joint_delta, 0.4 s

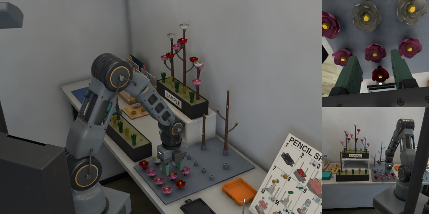R joints 30 22 126 0 33 -83, 374 -179 867, 0 0 -100, 80 -60 0, 48. Torso joints 477. Camera -777 -683 1816, 79 37 -48, 41 -91 -3

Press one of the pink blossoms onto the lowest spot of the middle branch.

R497515501498483506500
